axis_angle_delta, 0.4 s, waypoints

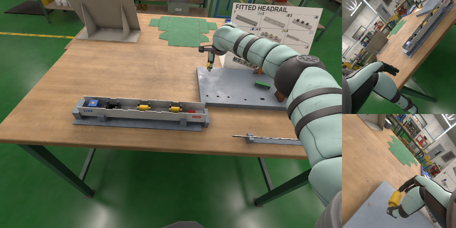R 716 -416 46, 0 0 -100, 92 -39 0, 26, tips 12 13 105, 13 64 105, 5 38 53. L 424 337 132, 0 0 -100, -90 43 0, 81, tips 13 10 103, 18 -89 104, 3 -90 105. Base. Head -18 42. Camera 146 -26 467, 61 -23 -76, -30 -95 4

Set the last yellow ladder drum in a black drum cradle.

right position: -2.5 8.7 4.1; rotation: 0.01 0.01 1.00 13.1; gripper: 1.0; thumb: 0.1 1.2 -0.1; index: 0.1 -1.1 -0.2; middle: 0.0 0.0 0.0
left position: 0.0 0.0 0.0; rotation: -0.86 -0.51 -0.02 0.1
base: 0.0 0.0 0.0
